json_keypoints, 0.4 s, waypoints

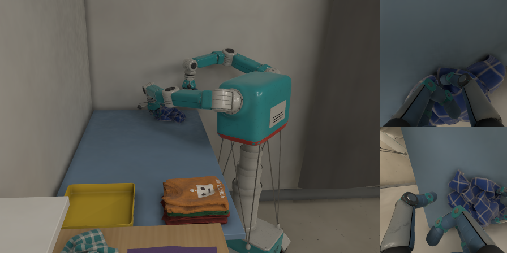R 457 -12 151, 0 0 -100, 99 -14 0, 33, tips 0 -23 123, -17 0 79, 0 23 123, -98 0 106. L 643 72 19, 6 -36 -93, 98 18 0, 0, tips 0 3 119, -17 0 79, 0 -9 123, -98 0 106. Base. Camera -705 1567 786, 54 -75 -38, -80 -60 4
{"right": {"points": [456.2, -11.9, 271.1, 430.4, -7.7, 151.1, 482.8, -15.4, 151.2], "thumb": [0.0, -23.0, 123.2], "index": [-17.3, 0.0, 78.9], "middle": [0.0, 23.3, 123.2], "ring": [-98.1, 0.0, 106.4]}, "left": {"points": [635.1, 115.8, 130.3, 652.7, 73.8, 18.8, 633.0, 70.3, 18.8], "thumb": [0.0, 2.5, 119.4], "index": [-17.1, 0.0, 79.3], "middle": [0.0, -9.2, 123.5], "ring": [-98.1, 0.0, 106.3]}, "base": [0.0, 0.0, 0.000]}

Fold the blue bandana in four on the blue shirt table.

{"right": {"points": [456.2, -11.9, 271.1, 430.4, -7.7, 151.0, 482.7, -15.4, 151.2], "index": [-17.3, 0.0, 79.5], "middle": [0.0, 23.4, 123.3], "ring": [-97.8, 0.0, 106.4]}, "left": {"points": [635.4, 117.1, 151.6, 652.4, 78.0, 39.0, 632.8, 74.3, 39.1], "thumb": [0.0, 0.3, 118.3], "index": [-17.3, 0.0, 79.5], "middle": [0.0, -1.4, 119.1], "ring": [-98.3, 0.0, 106.1]}, "base": [0.3, 0.0, -0.001]}
